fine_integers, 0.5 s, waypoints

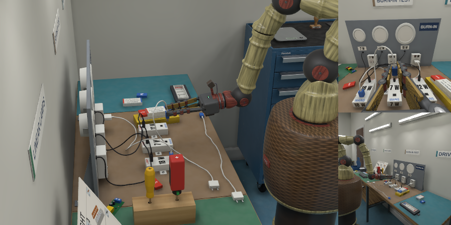R 542 -150 161, 99 -3 -15, -3 -100 2, 16. Base. Camera 831 1417 982, -16 -87 -46, -98 18 0
54233,-15047,16142,23573,-95,20288,1646,0,0,0

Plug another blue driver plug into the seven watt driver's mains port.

54940,-14852,8372,23477,-234,20480,0,-16,10,1
